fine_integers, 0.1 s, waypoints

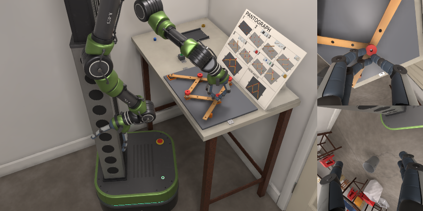R -82 -240 717, -52 -11 -85, 85 -6 -52, 126, tips 0 -75 146, 12 74 147, -12 74 147. L 414 -140 856, 9 3 -100, 98 -20 8, 2, tips 0 10 143, 12 -16 147, -12 -1 144. Base. Camera 126 -1244 1869, 2 73 -69, 100 -6 -4
-8176,-23951,71738,-19795,-19263,6739,12610,0,-7485,14559,1151,7364,14674,-1152,7364,14674,41367,-13999,85640,24062,19656,1336,164,0,1016,14279,1151,-1632,14656,-1152,-84,14352,0,0,0

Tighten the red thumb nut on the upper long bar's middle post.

-8163,-23962,71763,-19807,-19288,6672,12610,0,-7483,14560,1151,7360,14675,-1151,7360,14675,41399,-13304,85451,26968,15518,1577,0,0,654,14160,1151,-765,14384,-1152,-19,14327,66,2,9
